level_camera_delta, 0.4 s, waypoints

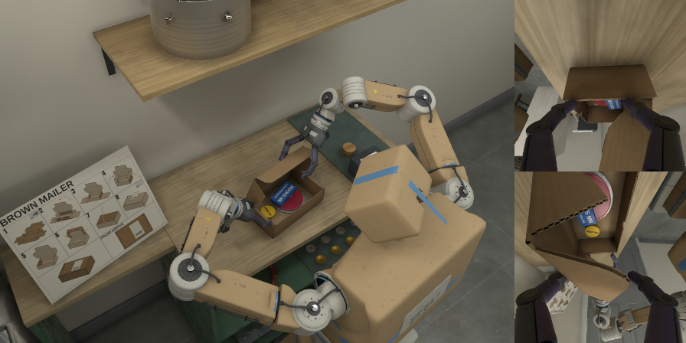R 119 1066 960, -49 75 -46, 63 -7 -78, 86, tips 0 -53 146, 0 50 146. L 12 1184 861, 49 76 43, -66 0 75, 70, tips 0 44 146, 0 -43 146. Base. Camera 1269, 0 75 66, 100 0 0

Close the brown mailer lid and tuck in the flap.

R530532468498492482496t500503500i500498500 L501509501500499501501t500502501i500501502 B500500500
